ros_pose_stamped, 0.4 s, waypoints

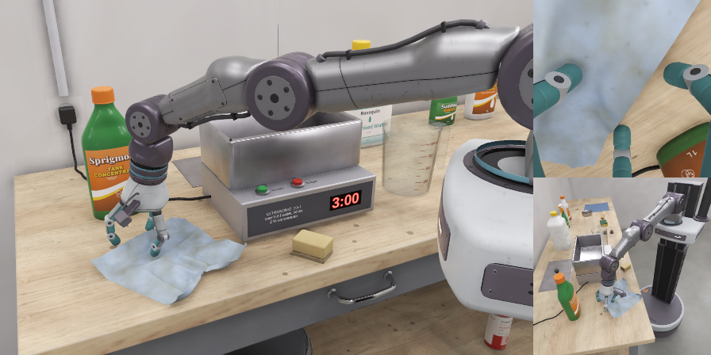R 625 -59 21, 24 -3 -97, 90 -36 24, 65, tips 0 -38 123, 34 20 123, -34 20 123. Camera 165 571 461, 31 -86 -40, -94 -34 -1
pose: {position: {x: 0.6249, y: -0.0593, z: 0.0211}, orientation: {x: 0.819, y: 0.561, z: 0.093, w: 0.080}}
gripper: {position: 0.0648}
thumb: {thumb_x: 0.0000, thumb_y: -0.0383, thumb_z: 0.1226}
index: {index_x: 0.0343, index_y: 0.0198, index_z: 0.1228}
middle: {middle_x: -0.0342, middle_y: 0.0197, middle_z: 0.1228}

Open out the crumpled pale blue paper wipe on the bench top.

pose: {position: {x: 0.6028, y: -0.0503, z: 0.0164}, orientation: {x: 0.823, y: 0.563, z: 0.057, w: 0.046}}
gripper: {position: 0.0673}
thumb: {thumb_x: 0.0000, thumb_y: -0.0403, thumb_z: 0.1230}
index: {index_x: 0.0351, index_y: 0.0204, index_z: 0.1227}
middle: {middle_x: -0.0351, middle_y: 0.0203, middle_z: 0.1226}
